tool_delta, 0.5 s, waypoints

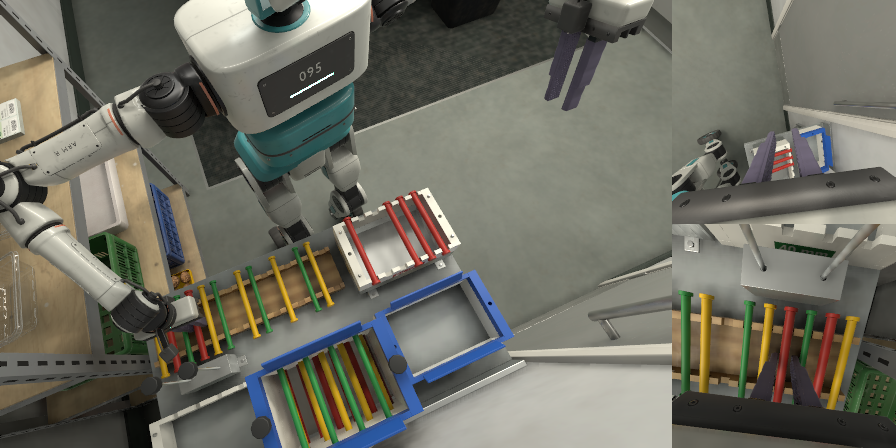R -397 884 82, 0 100 0, -92 0 -39, 24. L 381 493 432, 13 94 -32, 36 -34 -87, 30. Base. Camera 912, -4 93 37, 100 4 0

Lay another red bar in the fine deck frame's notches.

R500500500500500500476 L500500500 B500500500
